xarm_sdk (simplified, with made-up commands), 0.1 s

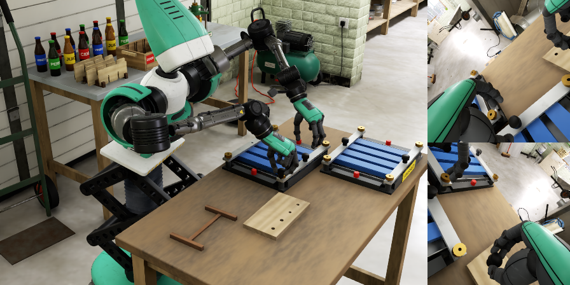R 532 -77 108, 0 0 -100, 96 28 0, 16, tips 15 30 124, 24 62 125, 6 62 125, -10 43 56, -22 41 51. L 547 121 121, 0 -1 -100, -94 34 0, 54, tips 15 -13 124, 24 -82 126, 6 -82 125, -9 -40 66, -21 -39 59. Base. Camera 994 -1470 940, -40 80 -45, 90 44 0
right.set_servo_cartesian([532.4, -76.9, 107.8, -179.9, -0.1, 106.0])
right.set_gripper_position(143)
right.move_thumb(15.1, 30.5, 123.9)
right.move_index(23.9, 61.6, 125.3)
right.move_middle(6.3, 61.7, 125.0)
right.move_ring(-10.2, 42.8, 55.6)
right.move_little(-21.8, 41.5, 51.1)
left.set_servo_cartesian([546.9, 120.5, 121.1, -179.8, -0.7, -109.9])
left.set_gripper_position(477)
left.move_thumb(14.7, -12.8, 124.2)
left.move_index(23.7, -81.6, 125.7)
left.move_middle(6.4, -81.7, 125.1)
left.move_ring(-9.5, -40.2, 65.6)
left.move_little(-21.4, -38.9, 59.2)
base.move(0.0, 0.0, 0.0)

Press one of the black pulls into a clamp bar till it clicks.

right.set_servo_cartesian([499.0, -35.3, 107.3, -179.6, -0.2, 106.5])
right.set_gripper_position(11)
right.move_thumb(18.8, 58.6, 112.8)
right.move_index(20.8, 46.2, 120.2)
right.move_middle(5.7, 48.7, 118.9)
right.move_ring(-10.3, 43.1, 55.2)
right.move_little(-21.2, 41.0, 51.6)
left.set_servo_cartesian([535.6, 126.1, 167.0, -179.9, -0.7, -109.9])
left.set_gripper_position(572)
left.move_thumb(14.8, -7.8, 124.1)
left.move_index(23.4, -86.9, 125.6)
left.move_middle(6.3, -87.0, 125.1)
left.move_ring(-9.6, -39.8, 65.1)
left.move_little(-20.9, -38.8, 58.5)
base.move(0.1, 0.0, 0.0)
